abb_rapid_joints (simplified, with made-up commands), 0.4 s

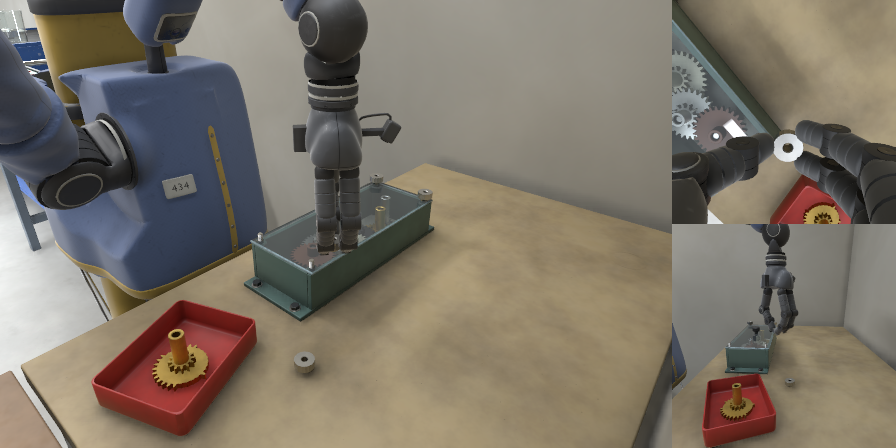R joints 150 24 -124 114 -64 45 -145, 628 -90 964, 1 -1 -100, 76 -65 1, 17, tips 0 -20 176, 15 19 178, -15 21 178. Torso joints 353. Base. Camera 1000 -501 1283, -58 65 -48, 74 67 0
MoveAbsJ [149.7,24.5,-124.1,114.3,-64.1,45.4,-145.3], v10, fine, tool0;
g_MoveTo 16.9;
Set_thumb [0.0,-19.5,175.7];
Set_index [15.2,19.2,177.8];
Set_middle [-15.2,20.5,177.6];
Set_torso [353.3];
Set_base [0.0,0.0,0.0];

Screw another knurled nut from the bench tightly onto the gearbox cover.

MoveAbsJ [151.2,26.1,-125.5,120.0,-60.1,44.4,-168.0], v150, fine, tool0;
g_MoveTo 2.0;
Set_thumb [0.0,-10.4,172.4];
Set_index [15.2,11.0,174.9];
Set_middle [-15.2,12.8,174.8];
Set_base [0.1,-0.1,0.0];
